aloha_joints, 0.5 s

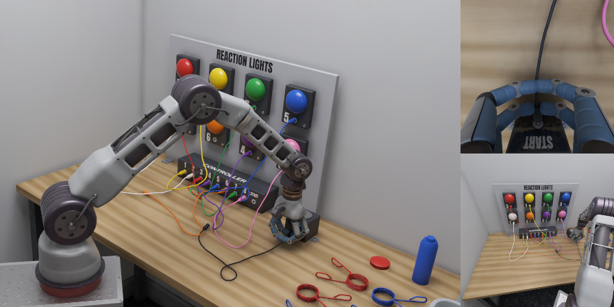R joints 81 44 87 0 49 -119, 411 -629 18, 0 -1 -100, 79 61 0, 0, tips 18 -5 130, 18 4 130, -18 11 129, -18 -11 129. Torso joints 301. Base. Camera -925 -73 893, 89 -24 -39, -23 -97 8
[1.417, 0.761, 1.511, 0.001, 0.862, -2.077, 0.00, 0.018, -0.005, 0.130, 0.018, 0.004, 0.130, -0.018, 0.011, 0.129, -0.018, -0.011, 0.129, 0.301, 0.000, 0.000, 0.000]

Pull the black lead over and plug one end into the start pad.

[1.403, 0.791, 1.448, 0.001, 0.892, -2.063, 0.00, 0.018, 0.015, 0.113, 0.018, -0.026, 0.102, -0.018, -0.018, 0.105, -0.018, 0.017, 0.105, 0.301, 0.000, 0.000, 0.000]
